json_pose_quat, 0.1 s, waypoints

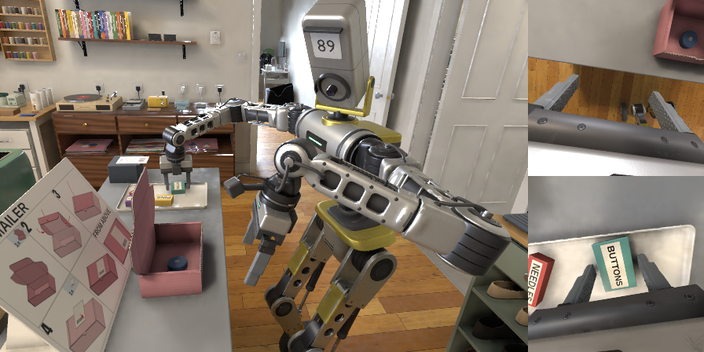R 467 -380 22, -2 -17 -98, -100 8 0, 65. L 406 318 188, 33 -9 -94, -26 -96 0, 110. Base. Camera 569 800 574, -33 -86 -40, -94 34 4
{"right": {"position": [0.467, -0.380, 0.022], "rotation": [0.066, 0.674, -0.733, 0.058], "gripper": 0.065}, "left": {"position": [0.406, 0.318, 0.188], "rotation": [0.021, 0.976, -0.131, 0.171], "gripper": 0.110}, "base": [0.000, 0.000, 0.000]}

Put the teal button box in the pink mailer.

{"right": {"position": [0.467, -0.380, 0.023], "gripper": 0.039}, "left": {"rotation": [0.024, 0.977, -0.126, 0.167]}}
